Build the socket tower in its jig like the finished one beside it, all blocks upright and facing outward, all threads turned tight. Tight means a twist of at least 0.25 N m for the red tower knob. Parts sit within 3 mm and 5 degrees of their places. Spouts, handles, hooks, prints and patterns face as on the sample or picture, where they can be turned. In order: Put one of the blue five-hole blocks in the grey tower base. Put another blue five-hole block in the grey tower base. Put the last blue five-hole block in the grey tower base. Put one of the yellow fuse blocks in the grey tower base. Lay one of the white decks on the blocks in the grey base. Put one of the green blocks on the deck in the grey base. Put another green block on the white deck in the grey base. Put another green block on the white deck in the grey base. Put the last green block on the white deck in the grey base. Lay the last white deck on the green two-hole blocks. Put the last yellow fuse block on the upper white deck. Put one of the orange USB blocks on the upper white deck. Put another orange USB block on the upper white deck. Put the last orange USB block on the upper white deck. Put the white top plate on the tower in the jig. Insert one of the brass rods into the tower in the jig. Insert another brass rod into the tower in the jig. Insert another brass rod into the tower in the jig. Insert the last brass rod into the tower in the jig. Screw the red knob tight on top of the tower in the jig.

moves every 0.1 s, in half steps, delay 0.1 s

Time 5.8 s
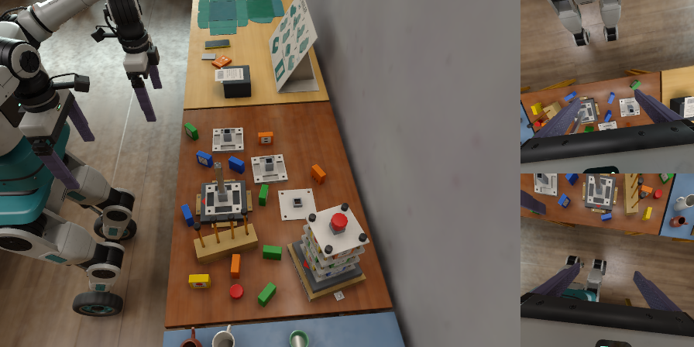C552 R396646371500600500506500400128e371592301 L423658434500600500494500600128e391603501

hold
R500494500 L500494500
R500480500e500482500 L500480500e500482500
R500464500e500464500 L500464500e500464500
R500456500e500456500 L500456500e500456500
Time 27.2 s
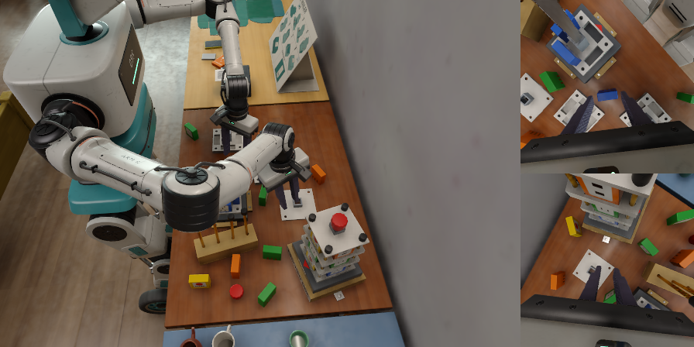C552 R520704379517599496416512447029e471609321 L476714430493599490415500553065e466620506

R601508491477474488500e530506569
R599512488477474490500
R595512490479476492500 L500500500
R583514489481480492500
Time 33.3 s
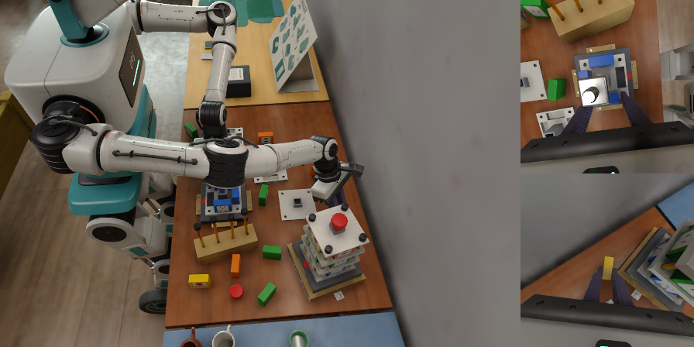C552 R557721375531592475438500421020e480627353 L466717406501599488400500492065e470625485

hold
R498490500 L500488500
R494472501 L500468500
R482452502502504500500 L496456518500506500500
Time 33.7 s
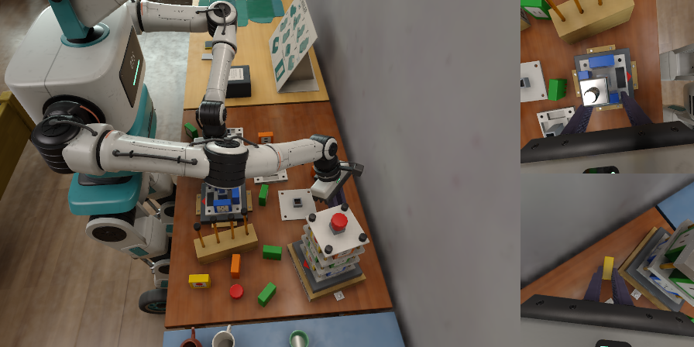C552 R557719375531592475439500421020e480626353 L466715406501599488400500492065e470625485

R461440507502510502500 L492454547502514498500
R443434511502514502500e497438470 L490462575504522498500
R428434516502518502500e494434473 L486474591504532498500
R420438515502522504500 L484484597506536499500
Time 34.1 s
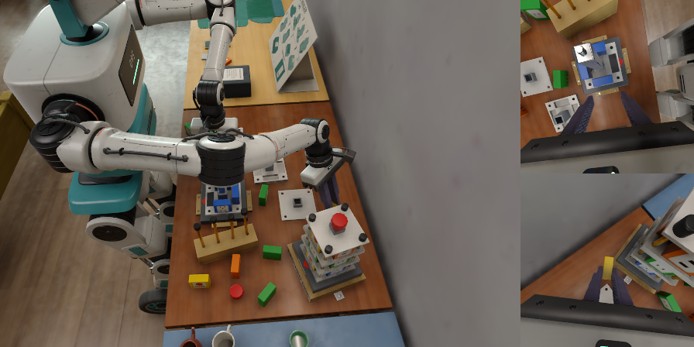C552 R547706377529592475433501426020e480615346 L465706418501599490400501505065e469618494

R414442517502524504500 L485488601506536499500
R412442519502524504500 L485488601506538499500
R412446519500524502500 L483492601506538499500
R410448518500524502500 L485492601506536499500e451474578
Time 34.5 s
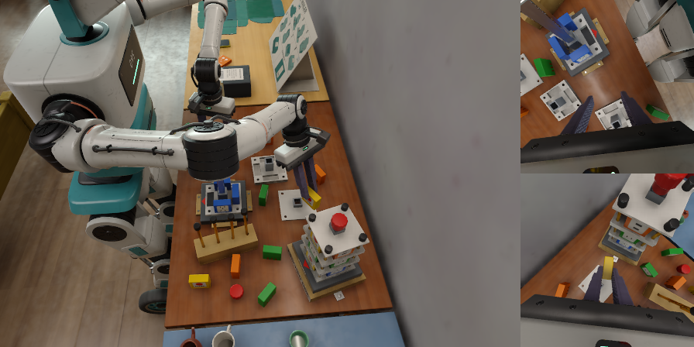C552 R529693381523593472421501439020e478604341 L461704440500600493406503533065e462612514

R410450518500524502500 L485494601506536499500e443478575
R408452518500524502500 L485496599506538499500
R408452520500524504500 L486500597506536501500
R410450520500524504500 L487502587506532501500
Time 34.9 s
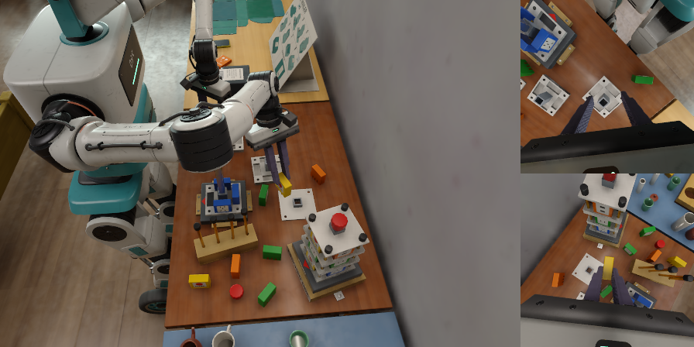C552 R509682385518593468412501453020e475595339 L458702462500600496419502558065e449609532

R408450520500522502500 L488504575506528501500
R408450518498522500500e489460515 L491510559506520501500
R408450518498524502500e488460521 L494516542504510500500
R408452520498524502500e488464523 L498514524502504500500
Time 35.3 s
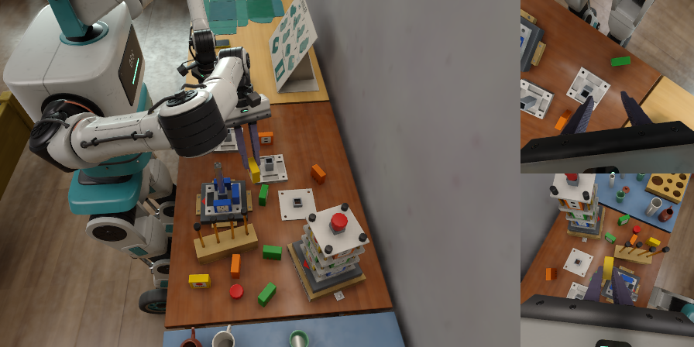C552 R489671389512593465405501469020e473587341 L456704477500600499430500572065e435609544

R408456522498524502500e488464525
R406458522498522502500
R402462522498522502500 L500500500
R414490519498518500500
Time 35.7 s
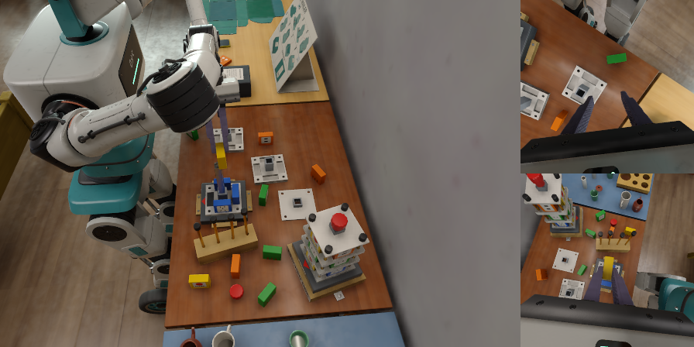C552 R469661393506593463401500485020e470579346 L455705479500600500431500573065e433610545

R439534515498510502500
R465570509500504502500
R488592505e523538532
R498600502e523544532
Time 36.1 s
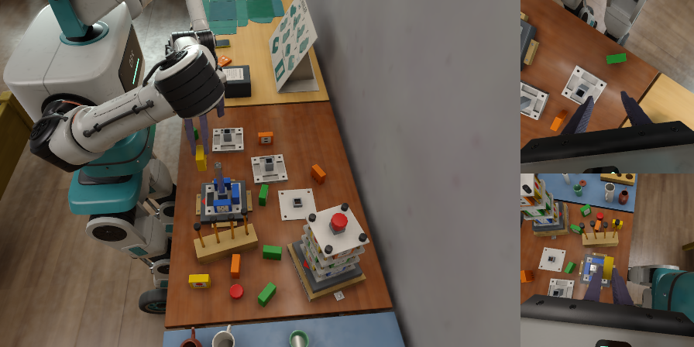C552 R457671396503592461400500492020e471580354 L455705479500600500431500572065e433610545

R500602502
R500598502
R500594500
R500584500
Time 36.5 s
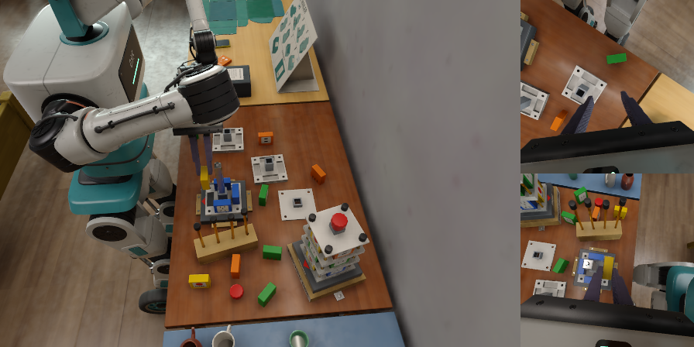C552 R457696396503592461400500492020e477594363 L455705479500600500431500572065e433610545

R500570502
R500554502
R500540500
R500526500
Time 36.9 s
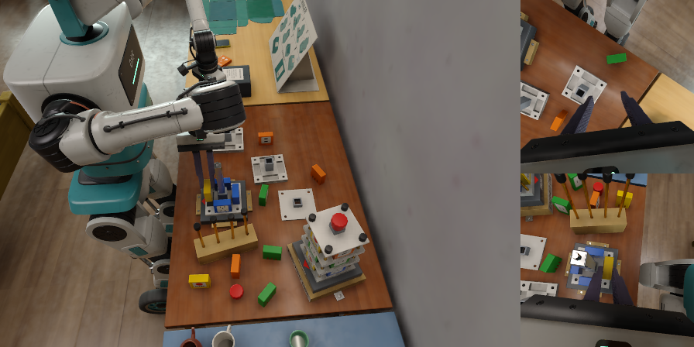C552 R457708396503592461400500492020e479601366 L455705479500600500431500572065e433610545

R500512500
hold
hold
hold
hold
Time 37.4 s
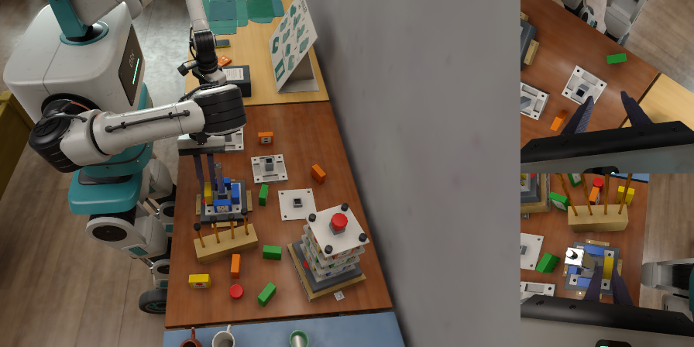C552 R457710396503592461400500492020e479604367 L455705479500600500431500572065e433610545

R502506500498502502500
R502512500
R500514500
R500512502
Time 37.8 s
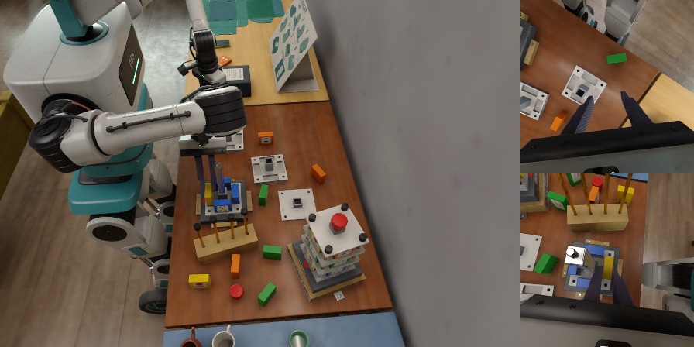C552 R457712396502592460400499493020e480606367 L455705479500600500431500572065e433610545

R500514502
R500516500
hold
hold
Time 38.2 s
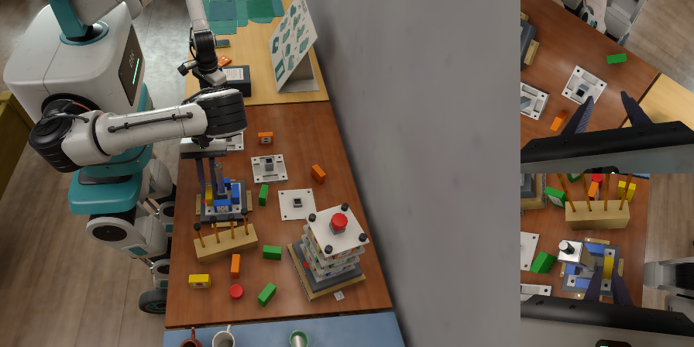C552 R457715396502592460400499493020e480607368 L455705479500600500431500572065e433610545

R500502500500500500510
R500502500500500500505
hold
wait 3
R500498500 L500498502
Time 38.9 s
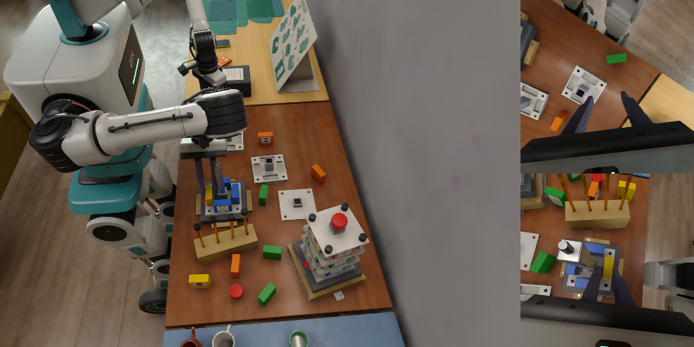C552 R457715396502592460400500493025e480607368 L455705479500600500431500572065e433610545

R500480500 L499484508
R502458504502500500500e495466494 L498472520
R507452531506500501500 L496476542
R517458562510498501515 L495486560
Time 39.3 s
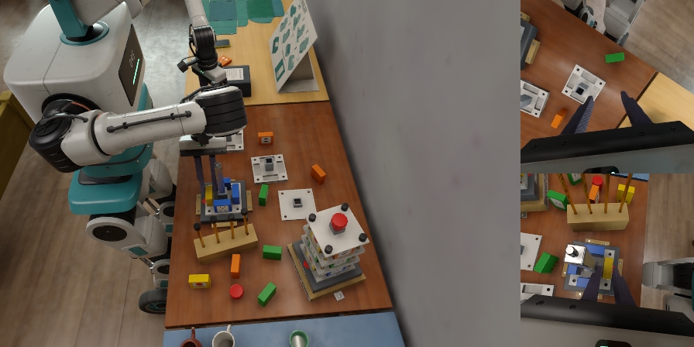C552 R458710397502592461400500493025e479604367 L455702481500600500431500572065e429609547

R527476587514498501500 L495502564
R538492598518498502500 L495514556
R559502589520498502500 L497524536e463526515
R578506573522496502500 L498526520
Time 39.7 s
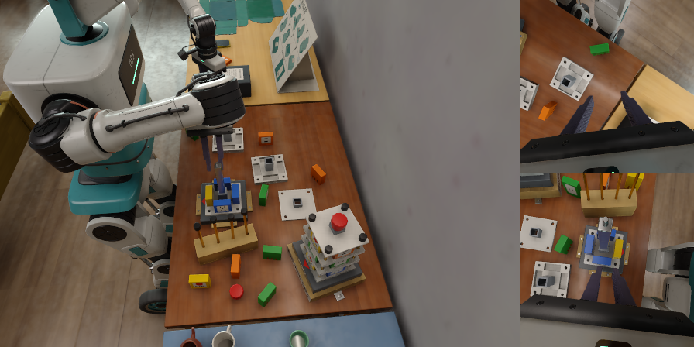C552 R463704414502596471400500492028e479602371 L454702494500600499431500573065e414612554

R594506550522496502500 L499516508
R602506533522498502500
R603508521522498500500 L500500498
R597512514520498500500
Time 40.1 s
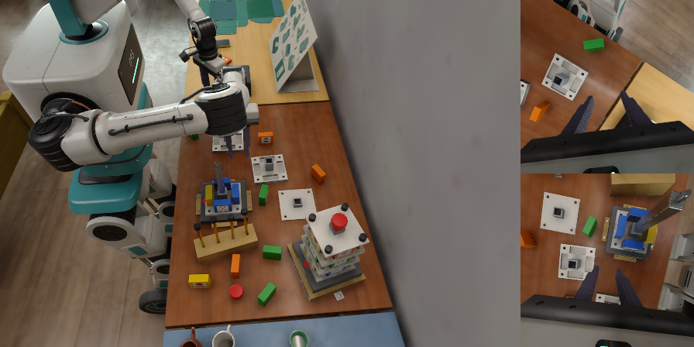C552 R483705426500599486401499489040e480607367 L454705497500600500431500572065e412615554

R584516509516498499500
R568520508514498499500
R544524506 L500500500
R522526502
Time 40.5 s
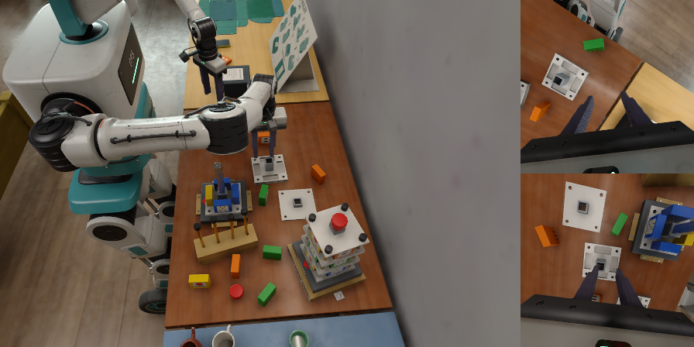C552 R501709429500600499401499488040e481613363 L454705497500600500431500572065e412615554

R508518501
hold
hold
hold
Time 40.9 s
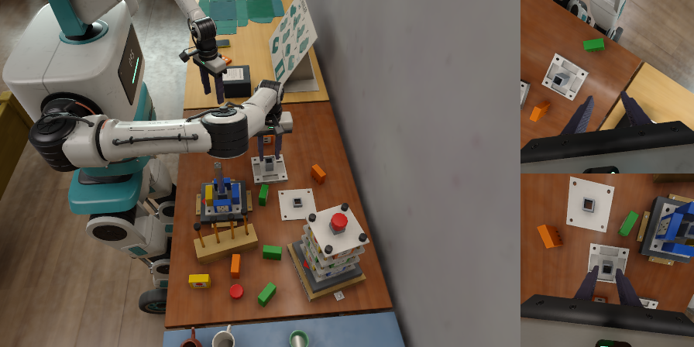C552 R504713429500600500401500488040e481616364 L454705497500600500431500572065e412615554

hold
R500516500
R500532500
R500536502
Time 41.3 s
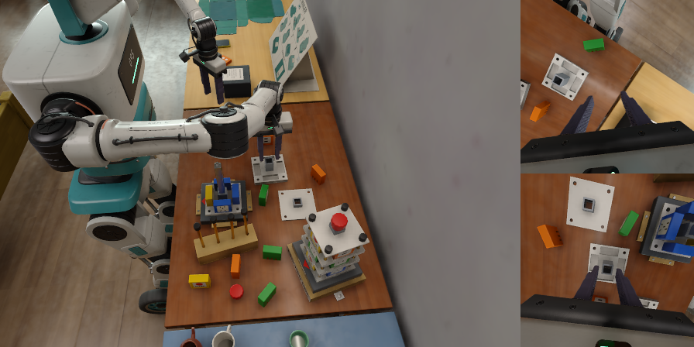C552 R504714429500600500401500488040e481617364 L454705497500600500431500572065e412615554

R500532500502500500500
R500524500
R500514500500500500479
R500506500
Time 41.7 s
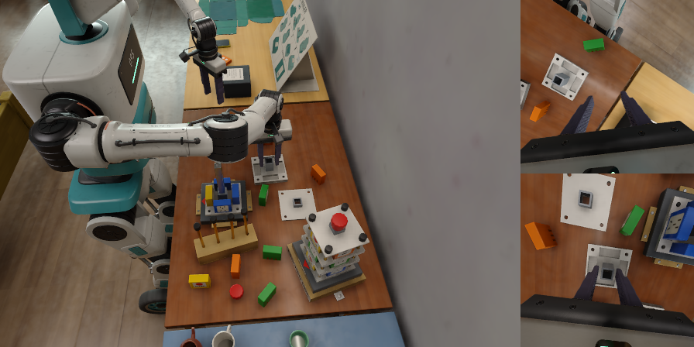C552 R504721429500600501401500488040e481621365 L454705497500600500431500572065e412615554

R500504500
hold
hold
hold
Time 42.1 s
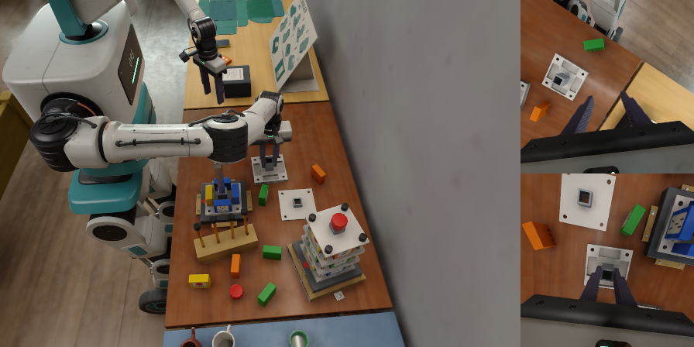C552 R504722429500600500401500488027e480622365 L454705497500600500431500572065e412615554

hold
R500480500 L493490491
R500456500 L484480481496500504500
R498432498 L469486463491500509500
R496416496 L456498448485500515500
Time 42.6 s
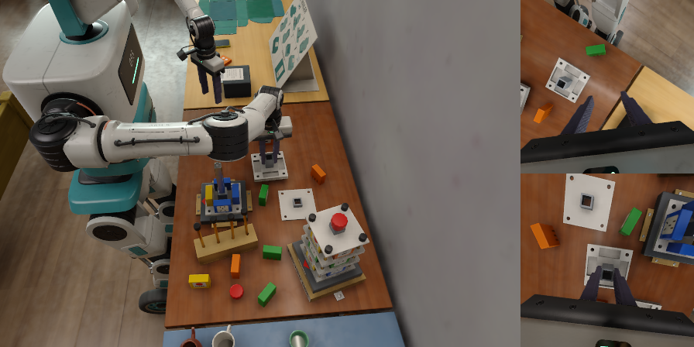C552 R504715429500600500401500488028e481619364 L452703494498600498431500572065e412614554

R495404494500502500500e498438480 L445510435480500520500
R489398491e494434477 L442518431478500522500e529506492
R483398485e490436471 L443522435480500522500
R480400478500502502500 L451522442480500520500
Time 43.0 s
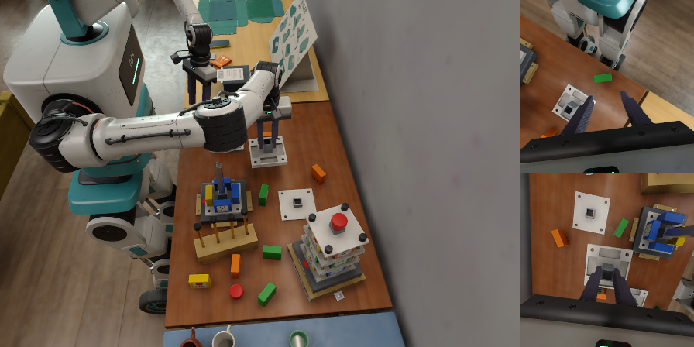C552 R502694427501600501401501489028e480606359 L440705479483597484431500573065e416615553

R470404473 L460526450483500517500
R461410467498502502500 L469528463487500511500
R450424454498502500500 L480528478493500507500
R440440445500502500500 L491524489
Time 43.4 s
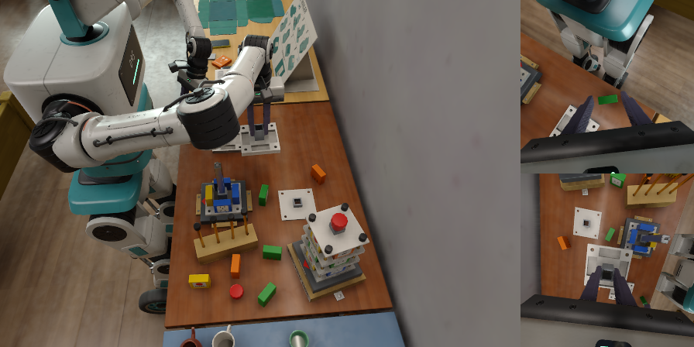C552 R495673420500600500401500490028e477594350 L431711470472592473431500573065e422619551

R433458436500502502500 L498514496
R428474432 L502506500
R427486434498502502500
R431494438e467488437
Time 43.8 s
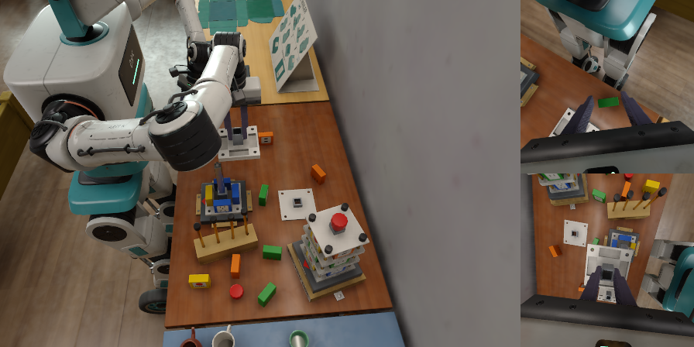C552 R480665406501600501400501491028e471587334 L431714469471592473431500573065e424620550

R442502447500502502500e470492447
R453512458
R472522474
R489528489
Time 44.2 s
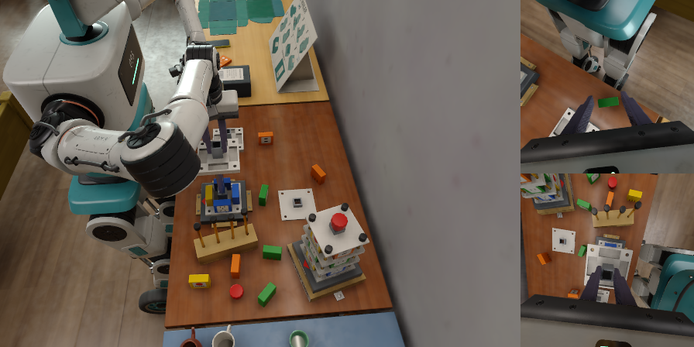C552 R468666396500600501400500492028e464586322 L431714469471592473431500573065e424620550

R498518498
R500506500
hold
hold
hold
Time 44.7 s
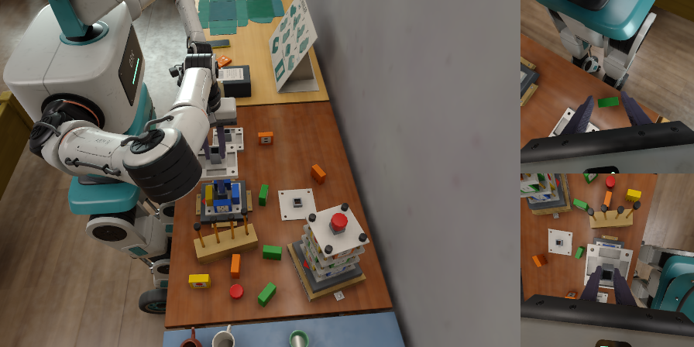C552 R467670395500600500400500492028e464588321 L431714469471592473431500573065e424620550

R502508502 L498516500
R502516502 L498530500
R500516502 L500534500
R500512500 L500530500500500498500
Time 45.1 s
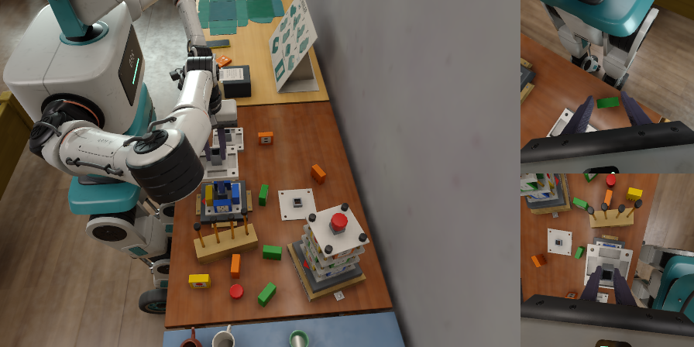C552 R468672395500600500400500492028e465589321 L431718469471592473431500573065e425622550

R500512500 L500522500e498514502
R500514500 L500512500500500500481e494518501
R500522500 L500506502e496508502
R500534500 L500504500
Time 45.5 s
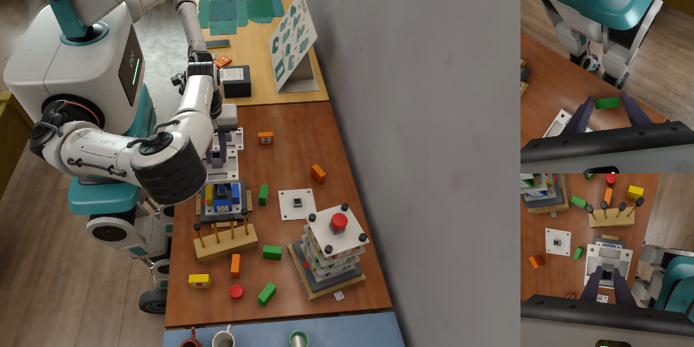C552 R468675395500600500400500492028e466590322 L431722469472592473431500573063e425625549

R500546500
R500556502
R500560500e515524513
R500560500e513522511
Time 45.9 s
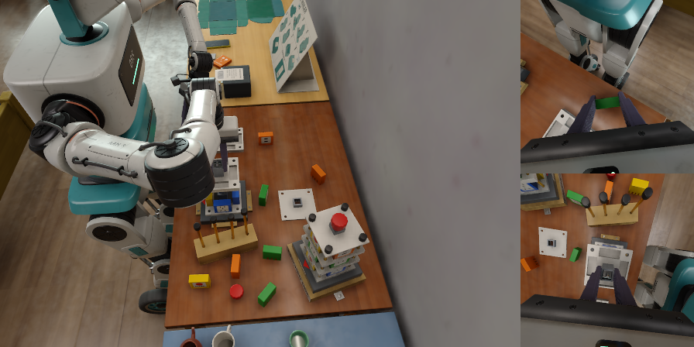C552 R468686395500600500400500492028e469595323 L431723469472592473431500573051e426625549

R500554500
R500548500
R500540500
R500534500
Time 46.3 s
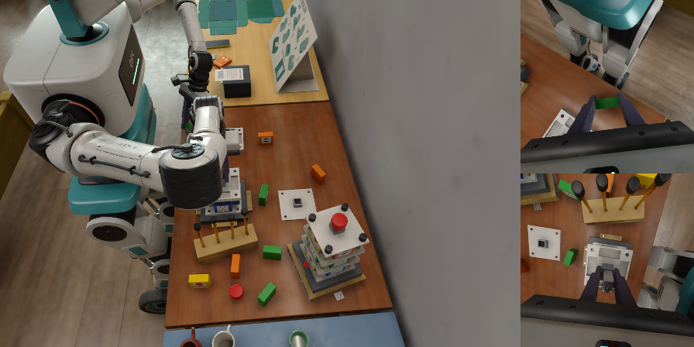C552 R468698395500600500400500492028e472601326 L431723469472592473431500573051e426625549

R500526500
R500520500
hold
hold
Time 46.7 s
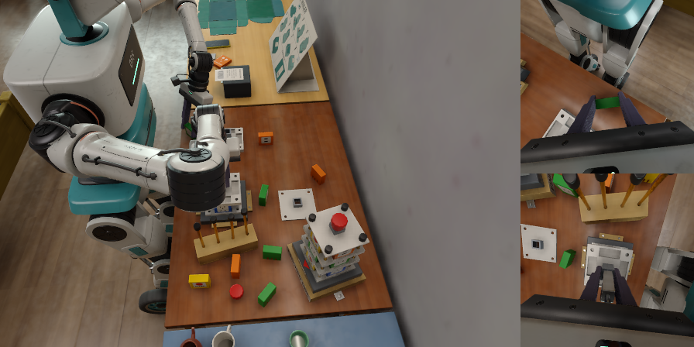C552 R468703395500600500400500492028e473605327 L431723469472592473431500573051e426625549

R500504500500500500513
hold
hold
hold
R500496500 L500498500
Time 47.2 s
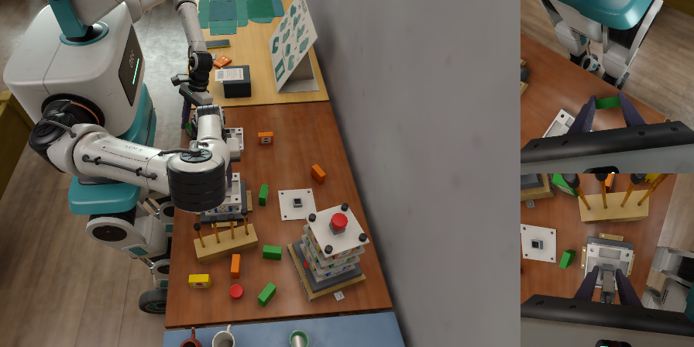C552 R468704395500600500400500492041e473605327 L431723469472592473431500573051e426625549

R500480500 L501484494
R500458500 L501464484500498500500
R500436498 L505454462500494500500
R501422494500498500500e479456484 L509452441502488498500
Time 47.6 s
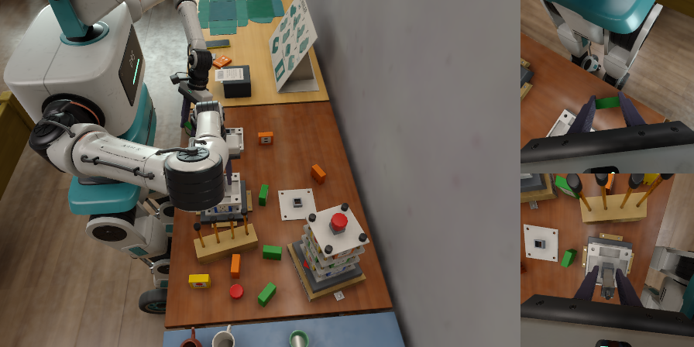C552 R468699395500600500400500492041e472602326 L431719467472592473431500572051e426624549

R501412484500490502500e469450467 L513458421502482498500
R502408472502480502500 L516464407502480498500
R504422450502478502500 L516470401500478500500
R506444428502478502524 L515474399500476500500e581504427
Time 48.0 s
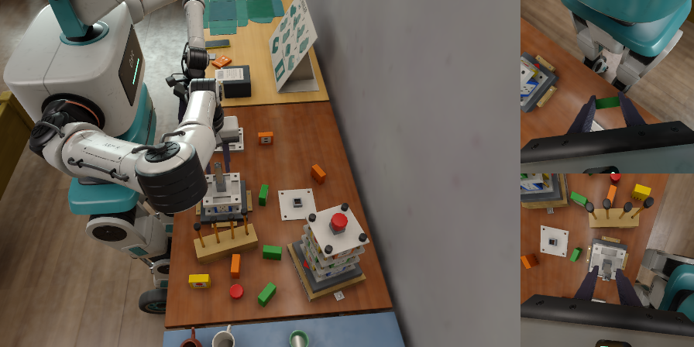C552 R468680392500600501401500485041e465593319 L434710451477593472423500564051e440624541

R510476410502476504500 L515478399500476498500e575506422
R514502403502476504500 L517480399500476498500e567508415
R522520404502478502500 L517482399500476500500e560508411
R532528406500478502500 L517484399498476500500e550508408
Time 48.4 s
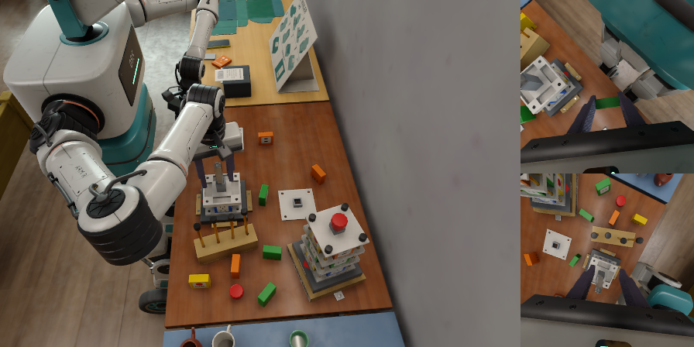C552 R470673374497600503405498467065e450597300 L437704429482594469413500549051e457625522

R538530411500478502500 L517484399498476498500
R544532413502478500500 L519482399498476498500
R547536416502478500500 L520482401498476500500
R551538420502476500500 L522482402498476500500
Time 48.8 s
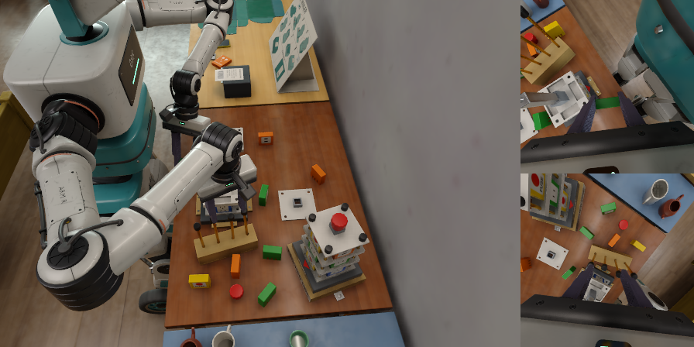C552 R478680354495600505412498452065e437606290 L441701406489594467405500533051e467627501

R553538424502476500500 L524482402498476500500
R553542424502478500500 L530480404496476500500
R552550428502478500500 L544478411496478500500
R548558434502476500500e517506508 L558478429496478498500
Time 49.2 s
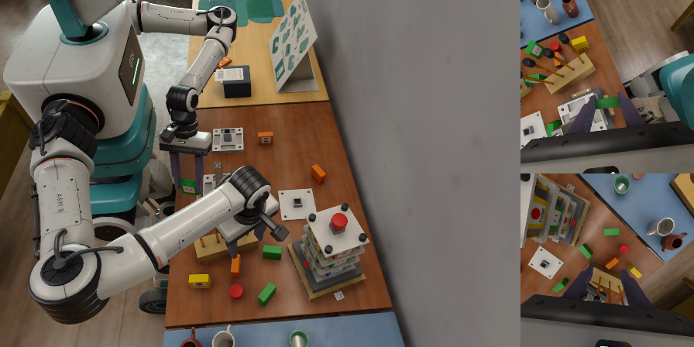C552 R489689336493600507422498438065e434611288 L446697385495593464401500515051e470627481

R541564445502478500500e521504510 L570482474496478498500
R534566457502480498500 L575488516496480500500e503488536
R522564472502486498500 L567502536496484502500
R513558483500492498500 L551514534498488500500
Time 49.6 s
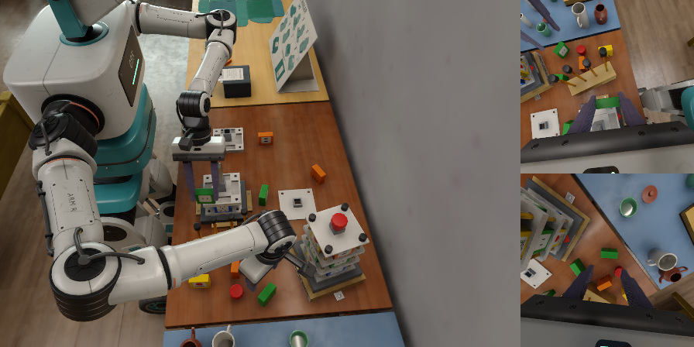C552 R498703323491599508433499426065e439613290 L461693377501592462400500498051e470626478

R507548493 L528524520
R502534496500498500500 L511528509500498500500
R500518500 L504518502
L502506500
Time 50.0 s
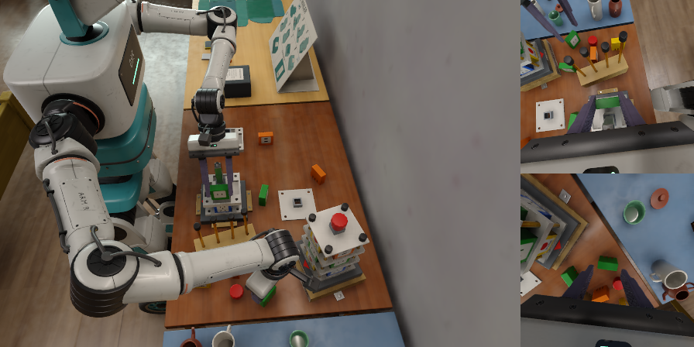C552 R500713321490599508436500423065e442616292 L468698382503592461400500493051e470628483

R500500500
hold
hold
hold
R500514500 L498506500
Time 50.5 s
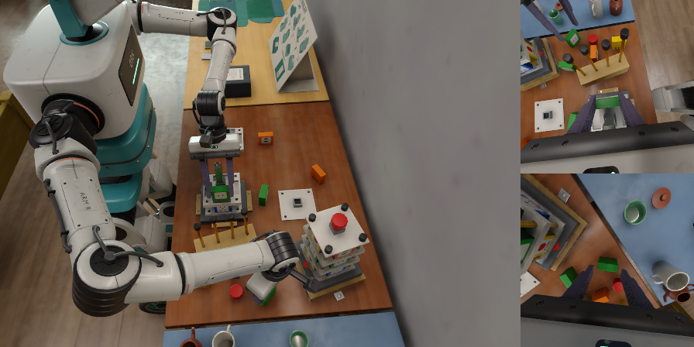C552 R500714321490599508436500423065e442616292 L468698382503592461400500493051e470628483

R500530498498500498500 L498514500
R500536498 L500516500500498500500
R500532500 L500514500
R502522502 L500514500
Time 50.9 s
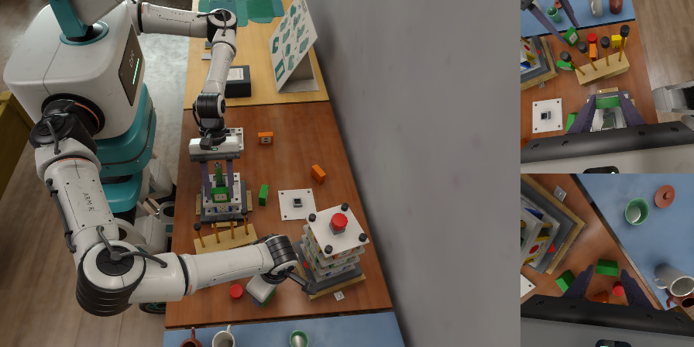C552 R500719321491599507436500423065e444617293 L468701382503592461400500492051e469630483

R502514500500500500481 L500514500
R500508500 L500510500
hold
hold
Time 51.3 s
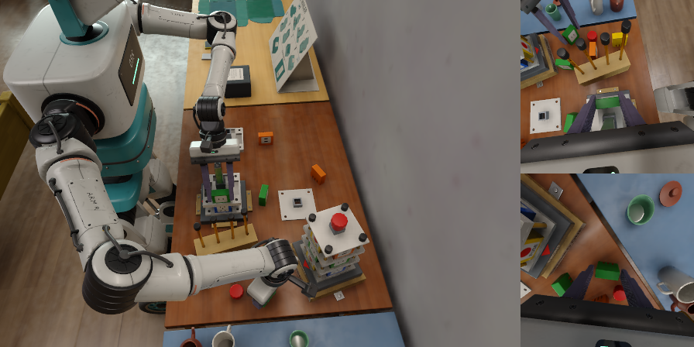C552 R500723321491599507436500423051e445619293 L468703382503592461400500492051e469631483

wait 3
L500506502500500500514
hold
hold
L500504500
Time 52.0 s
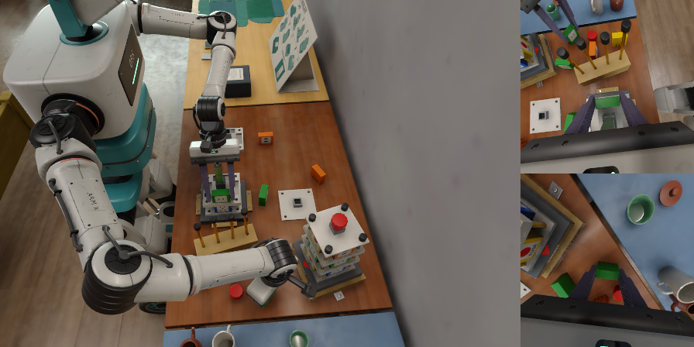C552 R500723321491599507436500423051e445619293 L468704383503592461400500492065e469631483

hold
hold
R500490500 L500490500
R500470500 L500472500
R498448504500498500500 L502452500
